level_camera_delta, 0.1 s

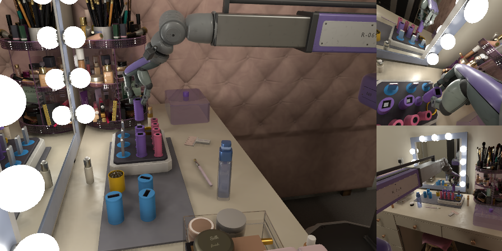R -143 273 821, 0 100 0, -89 0 46, 19, tips 15 28 122, 24 63 123, 6 63 122, -8 29 64, -17 31 57. Camera 447, 0 40 92, 100 0 0

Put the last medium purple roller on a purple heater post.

R500501500500499500485t501514495i498492498m500494497r499500499l501500501
